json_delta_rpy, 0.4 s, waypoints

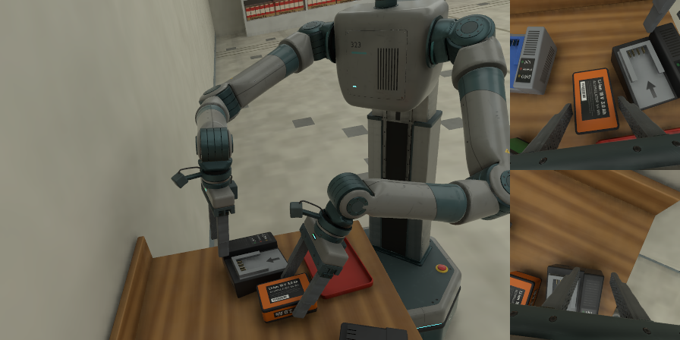R 776 -101 90, 16 -8 -98, -50 -87 -1, 62. L 774 110 38, 40 -34 -85, -64 -77 0, 92. Camera 1195 489 684, -61 -61 -50, -63 76 -16

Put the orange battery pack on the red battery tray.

{"right": {"position": {"x": -47.8, "y": -35.6, "z": 51.1}, "rotation": {"roll": 0.0, "pitch": 0.1, "yaw": 0.0}}, "left": {"position": {"x": -0.1, "y": 0.3, "z": 0.1}}}
